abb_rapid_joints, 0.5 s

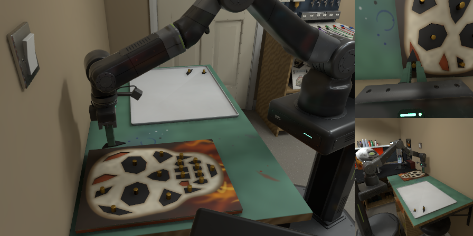R joints 9 67 44 0 69 8, 735 -175 73, -1 0 -100, 30 95 0, 11. Torso joints 465. Base. Camera 911 547 571, -41 -75 -51, -88 48 0
MoveAbsJ [9.1,67.3,44.4,-0.1,68.5,8.4], vmax, fine, tool0;
g_MoveTo 10.6;
Set_torso [465.2];
Set_base [0.0,0.0,0.0];

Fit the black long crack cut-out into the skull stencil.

MoveAbsJ [2.3,74.7,31.2,0.2,74.2,6.6], vmax, fine, tool0;
g_MoveTo 0.0;
Set_base [0.0,0.2,0.0];
